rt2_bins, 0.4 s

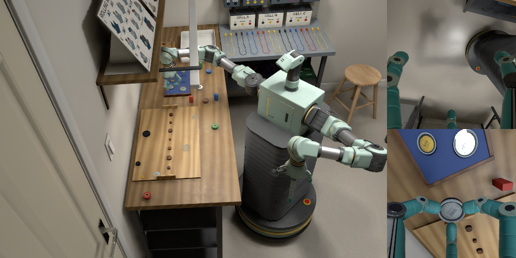R 251 -715 113, -1 0 -100, 10 99 0, 36, tips 0 -26 133, 23 13 133, -22 13 133. L 404 303 213, 0 0 -100, 0 -100 0, 142, tips 0 82 147, 71 -41 147, -71 -41 147. Base. Camera 1253 716 1451, -45 -55 -71, -73 68 -6

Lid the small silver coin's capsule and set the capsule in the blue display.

0 128 128 128 128 128 128 217 128 128 128 128 128 128 128 128 128 128 128 128 128 128 128 0 128 128 128 128 128 128 128 128 128 96 114 94
